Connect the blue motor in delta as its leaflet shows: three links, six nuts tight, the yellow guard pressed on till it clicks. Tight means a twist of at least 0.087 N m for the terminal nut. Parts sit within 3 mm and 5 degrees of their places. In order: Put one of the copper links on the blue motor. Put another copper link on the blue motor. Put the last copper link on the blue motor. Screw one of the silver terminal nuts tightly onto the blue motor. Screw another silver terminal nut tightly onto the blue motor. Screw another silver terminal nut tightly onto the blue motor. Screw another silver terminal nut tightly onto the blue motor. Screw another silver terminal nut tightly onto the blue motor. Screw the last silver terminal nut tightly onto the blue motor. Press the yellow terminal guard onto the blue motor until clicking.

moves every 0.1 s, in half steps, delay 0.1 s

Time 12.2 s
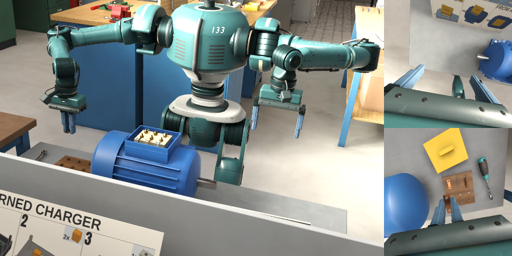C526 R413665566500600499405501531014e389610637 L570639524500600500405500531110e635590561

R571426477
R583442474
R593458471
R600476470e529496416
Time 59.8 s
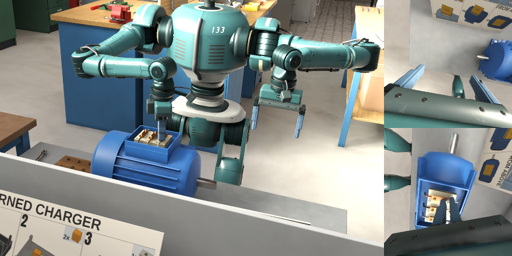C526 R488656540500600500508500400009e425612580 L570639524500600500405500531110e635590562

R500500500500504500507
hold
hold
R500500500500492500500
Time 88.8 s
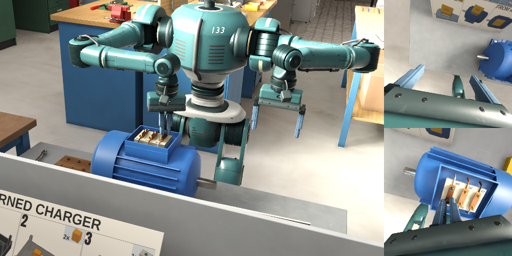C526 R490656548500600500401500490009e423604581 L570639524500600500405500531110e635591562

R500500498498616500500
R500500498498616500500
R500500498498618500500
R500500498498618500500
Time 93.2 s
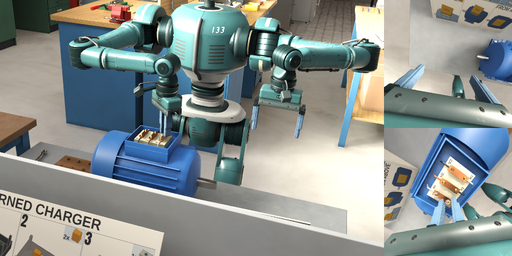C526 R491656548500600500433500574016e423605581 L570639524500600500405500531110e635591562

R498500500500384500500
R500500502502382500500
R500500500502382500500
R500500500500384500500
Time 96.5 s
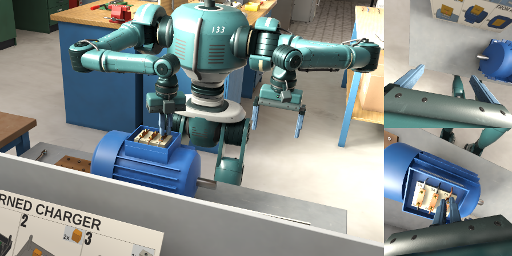C526 R490656548500600501600500508009e423608581 L570639524500600500405500531110e635590562

R500500500500616502500
R500500500500616502500
R500500500500616500500
R500500500500616500500
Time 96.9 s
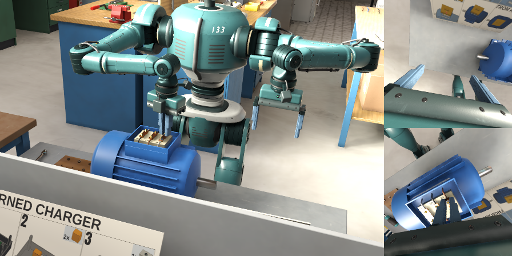C526 R490656548500600501577500437009e424609581 L570639524500600500405500531110e635590562

R500500500500616500500
R500500500500592500500
R500500500500544500500
R500500500500512500510
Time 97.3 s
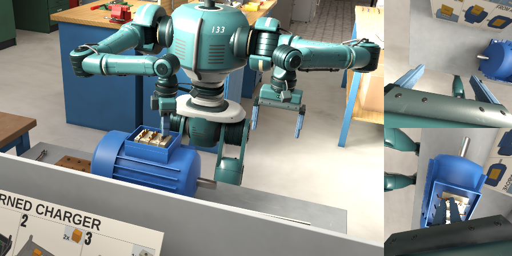C526 R490656548500600500516500401009e424612581 L570639524500600500405500531110e635590562

R500500500500502500507
hold
hold
R500500500500472500500
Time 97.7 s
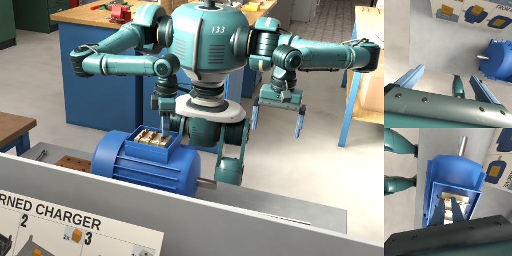C526 R490656548500600500514500401016e424612581 L570639524500600500405500531110e635590562

R500500500500426500500
R500500500500396500500
R500500500500386500500
R500500500500384500500
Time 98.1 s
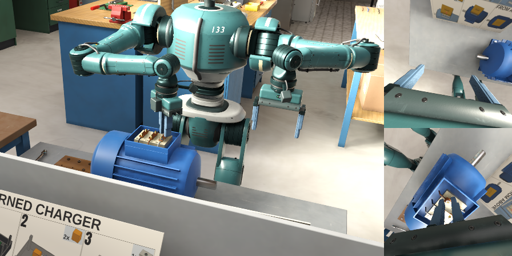C526 R490656548500600501565500424016e424611581 L570639524500600500405500531110e635590562

R500500500500382500500
R500500500500384500500
R500500500500384500500
R500500500500384500500
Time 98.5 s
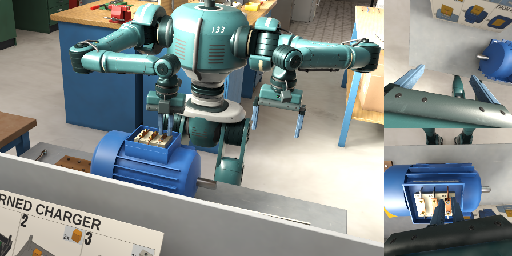C526 R490656548500600501600500501016e423609581 L570639524500600500405500531110e635590562

R500500500500384500500
R500500500500382500500
R500500500500382500500
R500500500500384500500
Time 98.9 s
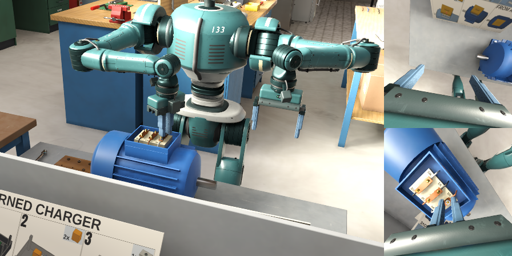C526 R490656548499600500554500584016e423606581 L570639524500600500405500531110e635590562

R500500500500384500500
R500500500500384500500
R500500500500384500500
R500498500500384500500
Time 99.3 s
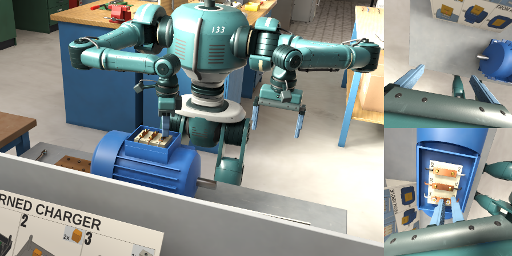C526 R490656548500600500481500598016e423605581 L570639524500600500405500531110e635590562

R500498500502384500500
R500500500502384500500
R500502500500382500500
R500500500500382500500
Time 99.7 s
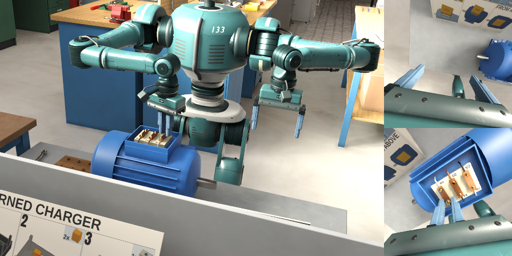C526 R491656548500600500408500539016e423604581 L570639524500600500405500531110e635590562

R500500500500384500500
R500500500500384500500
R500500500500384500500
R500500500500410500500
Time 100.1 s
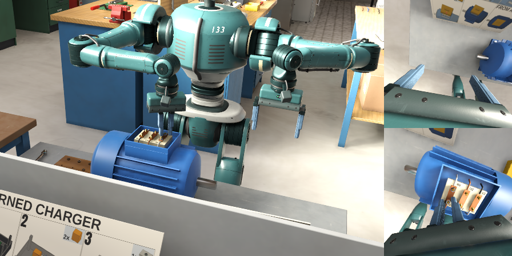C526 R491656548500600500407500464016e423603581 L570639524500600500405500531110e635590562

R500500500500456500500
hold
hold
hold
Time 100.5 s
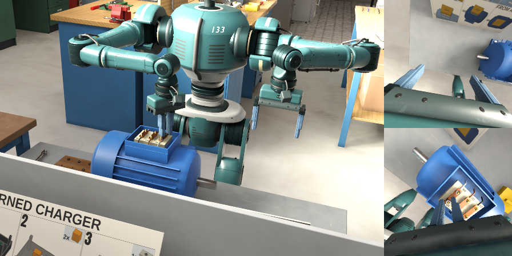C526 R491656548500600500422500438016e423603581 L570639524500600500405500531110e635590562

R498498500500500500484
hold
hold
hold
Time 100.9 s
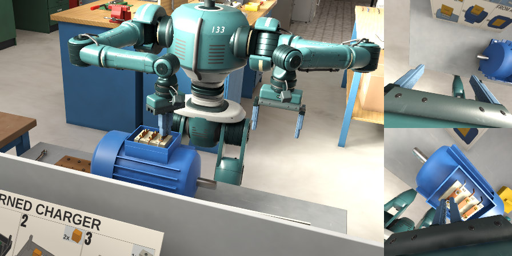C526 R490656548500600500422500438010e422603581 L570639524500600500405500531110e635590562

R500500500500508500500
R500500500500548500500
R500500500500592500500
R500500500500612500500
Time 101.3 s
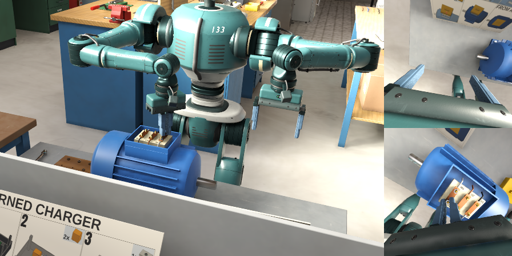C526 R490656548500600500409500459009e423603581 L570639524500600500405500531110e635590562

R500500500500616500500
R500500500500616500500
R500500500500616500500
R500500500500616500500
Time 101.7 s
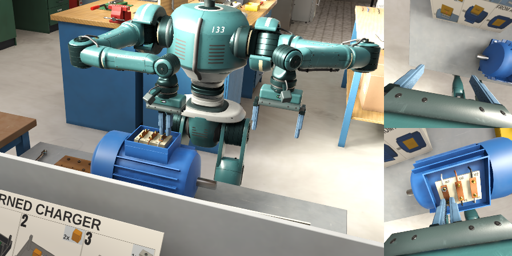C526 R490656548500600500410500543009e423604581 L570639524500600500405500531110e635590562

R500500500500618500500
R500500500500616500500
R500500500500616500500
R500500500500616500500
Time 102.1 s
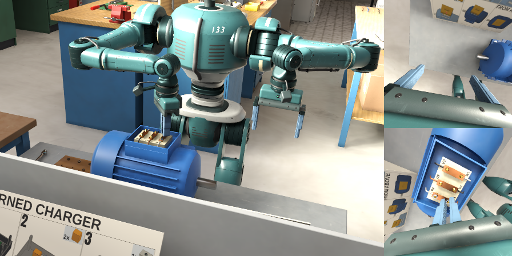C526 R490656548500600501475499597009e423605581 L570639524500600500405500531110e635590562

R500500500500616500500
R498500500500616500500
R498500500500616500500
R500500500500618502500
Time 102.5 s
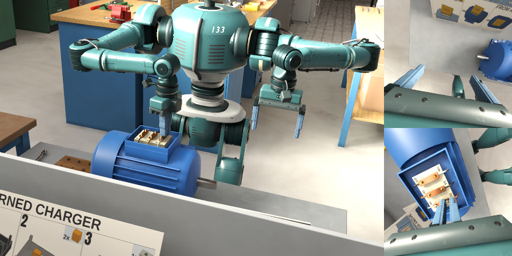C526 R490656548500600501558499582009e423607581 L570639524500600500405500531110e635590562

R500500500500618502500e502500498
R500500500500616500500
R500500500500616500500
R500500500500616500500
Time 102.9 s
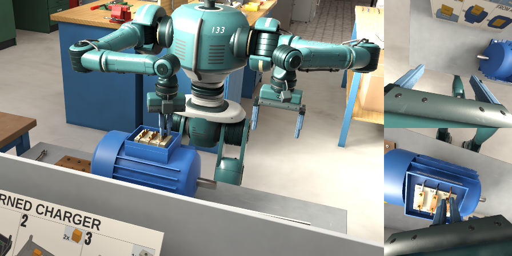C526 R490656548500600501600500508009e423608581 L570639524500600500405500531110e635591562

R500500500500616500500
R500500500500616500500
R500500500500618502500
R500500500500618502500
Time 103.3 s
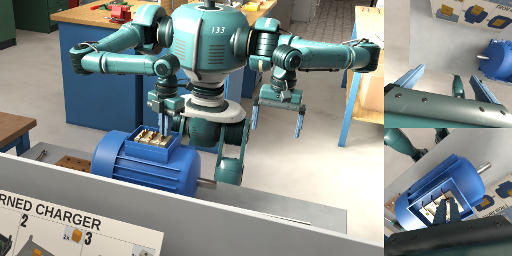C526 R490656548500600501570500429009e423610581 L570639524500600500405500531110e635591562

R500500500500608500500
R500500500500568500500
R500500500500524500510
R500500500500504500507
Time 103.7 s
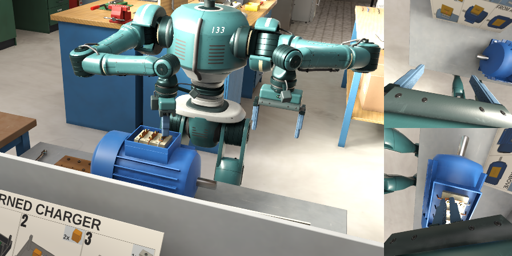C526 R490656548500600501514501401010e424611581 L570639524500600500405500531110e635591562

hold
hold
R500500500500490500500
R500500500500450500500
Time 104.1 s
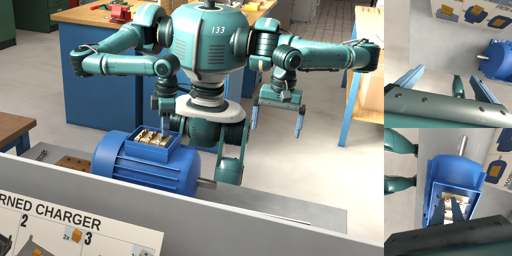C526 R490656548500600501517501401016e424611581 L570639524500600500405500531110e635591562

R500500500500408500500
R500500500500388500500
R500500500500384500500
R500500500500384500500
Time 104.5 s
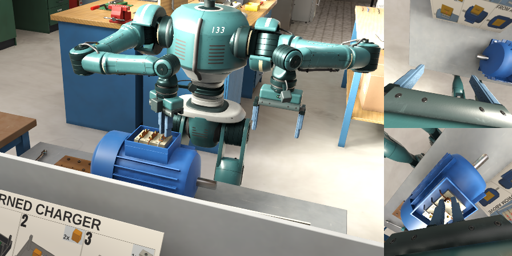C526 R490656548500600501573500432016e424610581 L570639524500600500405500531110e635591562

R500500500500384500500
R500500500500384500500
R500500500500384500500
R500500500500382500500
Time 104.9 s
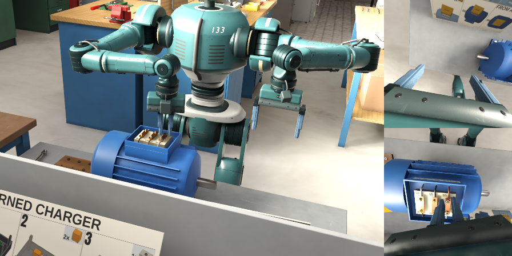C526 R490656548500600500599500512016e423608581 L570639524500600500405500531110e635591562

R500498500500382500500
R500498500500384500500
R500500500502384500500
R500500500502384500500
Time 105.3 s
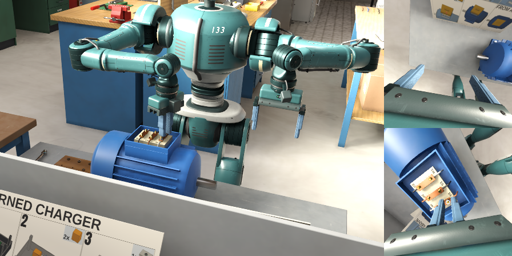C526 R490656548500600500554500584016e423606581 L570639524500600500405500531110e635591562

R500500500500384500500
R500500500500384500500
R500500500500384500500
R500500500500384500500
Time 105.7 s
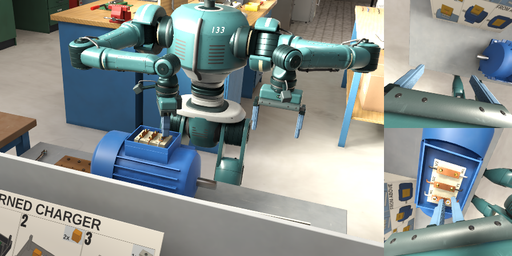C526 R490656548499600500471500596016e423605581 L570639524500600500405500531110e635591562

R500500500500384500500
R500500500500382500500
R498500500502382500500
R498500500502384500500
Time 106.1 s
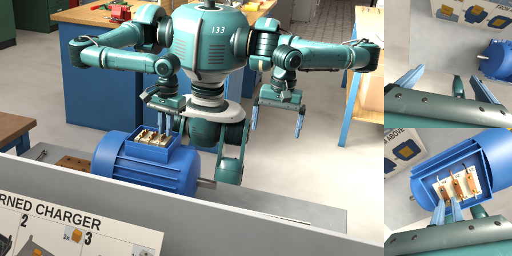C526 R490656548500600500408500538016e423604581 L570639524500600500405500531110e635591562

R500500500500384500500
R502500500500384500500
R500500500500392500500
R500500500500432500500
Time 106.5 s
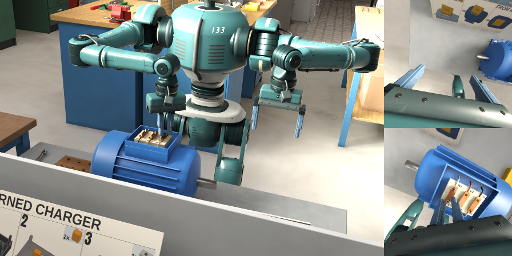C526 R490656548500600500415500447016e423603581 L570639524500600500405500531110e635591562

R500500500500476500500
R500500500500496500500
hold
hold
R500500500500500500484
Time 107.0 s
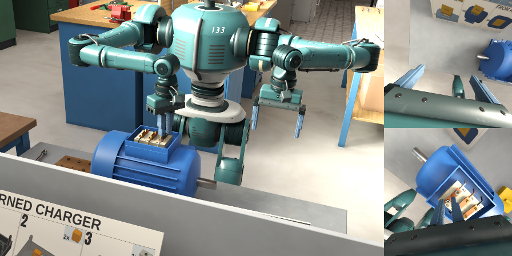C526 R490656548500600500422500438016e423603581 L570639524500600500405500531110e635591562

hold
hold
hold
R500500500500510500500
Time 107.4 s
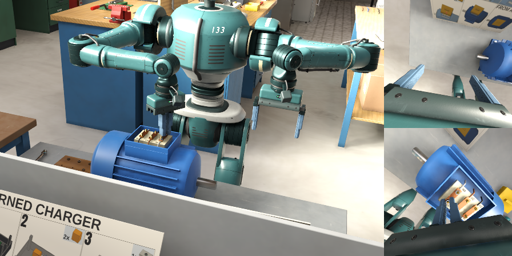C526 R490656548500600500422500438010e423603581 L570639524500600500405500531110e635591562

R500500500500550500500
R500500500500592500500
R500500500500610500500
R500500500500614500500
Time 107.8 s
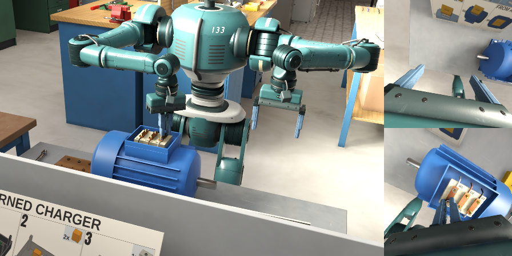C526 R490656548500600500405500469009e423603581 L570639524500600500405500531110e635591562

R500500500500618500500
R500500500500618500500
R500500500500616500500
R500500500500616500500
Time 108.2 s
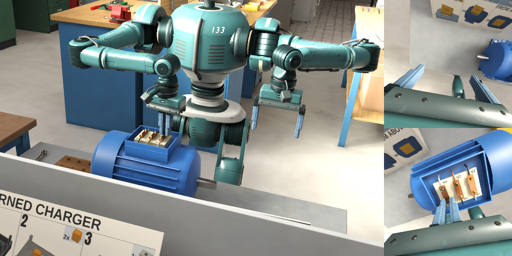C526 R490656548500600500415500553009e423605581 L570639524500600500405500531110e635591562

R500500500500616500500
R500500500500616500500
R500500500500616500500
R500500500500616500500
